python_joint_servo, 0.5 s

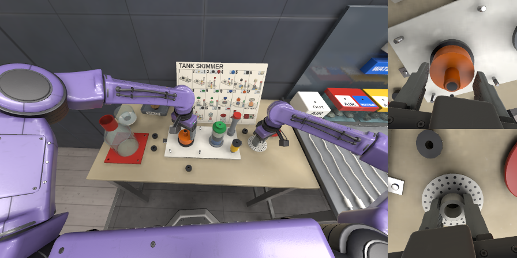R joints 90 73 76 111 -68 -92 42, 454 -334 800, 0 0 -100, 41 -91 0, 33. L joints 118 11 53 92 -39 -72 49, 485 16 858, -1 0 -100, -57 -82 1, 68. Torso joints 678. Base. Head -3 54. Camera 123 -4 1385, 59 -3 -81, -5 -100 0
right.servo_j([1.578, 1.276, 1.319, 1.944, -1.187, -1.599, 0.728])
right.gripper.move(0.033)
left.servo_j([2.059, 0.185, 0.924, 1.606, -0.677, -1.262, 0.856])
left.gripper.move(0.068)
torso.move(0.678)
base.move(0.000, 0.000, 0.000)
head.move(-0.051, 0.943)

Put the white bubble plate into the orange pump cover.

right.servo_j([1.787, 1.311, 1.375, 2.118, -0.917, -1.884, 0.977])
right.gripper.move(0.025)
left.servo_j([2.221, 0.337, 0.972, 1.630, -0.505, -1.485, 0.816])
torso.move(0.680)
head.move(-0.050, 0.943)
